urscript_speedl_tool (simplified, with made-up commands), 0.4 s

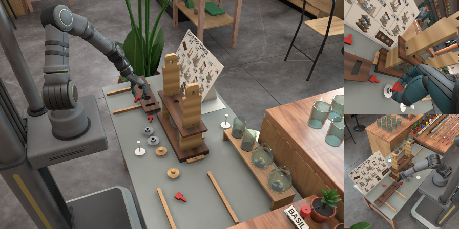R -180 849 1074, -10 98 -17, 95 5 -31, 21, tips 13 23 104, 17 56 105, 4 56 105. Base. Camera 1011, -2 67 74, 100 3 0

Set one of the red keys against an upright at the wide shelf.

speedl(in_tool([0.094, 0.091, -0.108, -0.20, -0.06, -0.66]), a=5)
rq_move(238)
set_thumb([0.000, 0.000, 0.000])
set_index([0.000, 0.000, 0.000])
set_middle([0.000, 0.000, 0.000])
set_base([0.000, 0.000, 0.000])
